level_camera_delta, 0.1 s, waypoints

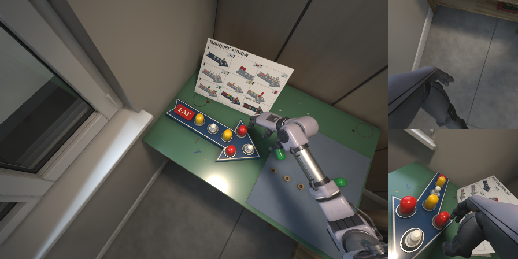R 287 781 299, 0 100 0, -68 0 73, 53, tips 14 13 124, 24 81 126, 5 81 125, -11 40 66, -27 38 59. L -159 1074 -440, 30 61 -73, 20 -79 -57, 96, tips 15 12 123, 26 -105 124, 5 -106 125, -16 -106 122, -40 -102 103. Base. Camera 1733, 0 93 36, 100 0 0

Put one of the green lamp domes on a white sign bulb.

R531497482500519500501t500500500i500500499m500500500r500501499l500500500 L500500500500500500500t500500500i500500500m500500500
